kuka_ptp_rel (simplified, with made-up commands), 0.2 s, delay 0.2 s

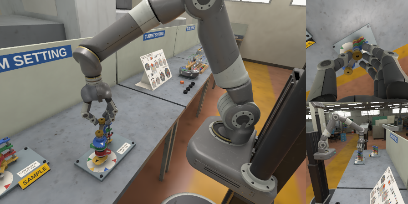R joints -28 26 -1 100 -21 68 126, 532 234 1040, -4 -7 -100, -42 -90 8, 27, tips 0 -25 176, 30 22 177, 0 25 178, -30 19 177. Torso joints 796. Base. Camera 37 608 1482, 47 -73 -50, -81 -58 9

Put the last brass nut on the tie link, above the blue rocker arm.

PTP_REL {A1 -0.17, A2 -0.99, A3 -0.52, A4 1.52, A5 1.51, A6 -2.23, A7 3.13}
GRIP(31.0)
SET_thumb({thumb_x 0.0, thumb_y -3.6, thumb_z 0.0})
SET_index({index_x 0.0, index_y 2.4, index_z 0.0})
SET_middle({middle_x 0.0, middle_y 3.4, middle_z 0.0})
SET_ring({ring_x 0.0, ring_y 1.5, ring_z 0.0})
